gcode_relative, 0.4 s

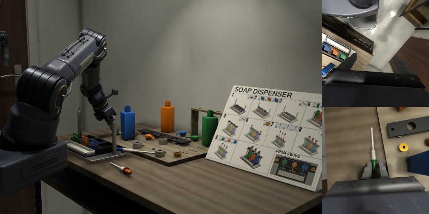R 678 -88 821, 44 -26 -86, -53 -85 -1, 20. L 311 231 1123, 0 0 -100, 0 100 0, 110. Base. Camera -790 -903 1192, 92 37 -16, 37 -93 0

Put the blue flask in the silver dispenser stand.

T1 G91 G1 X-10.4 Y-15.8 Z84.0 A8.4 B0.7 C-12.7 S58.5
